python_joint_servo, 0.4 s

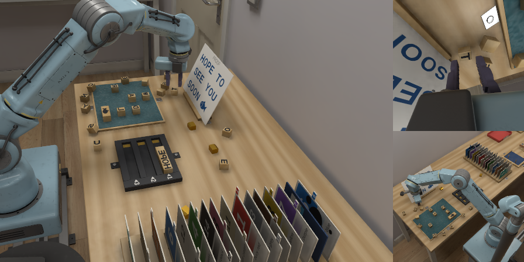R joints -12 43 24 74 -39 78 127, 611 253 39, 1 1 -100, -92 39 0, 30. Torso joints 372. Camera 302 -829 632, 27 77 -58, 95 -30 5
arm.servo_j([-0.203, 0.749, 0.412, 1.297, -0.685, 1.357, 2.223])
arm.gripper.move(0.030)
torso.move(0.372)

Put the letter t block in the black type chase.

arm.servo_j([-0.202, 0.765, 0.411, 1.312, -0.680, 1.320, 2.224])
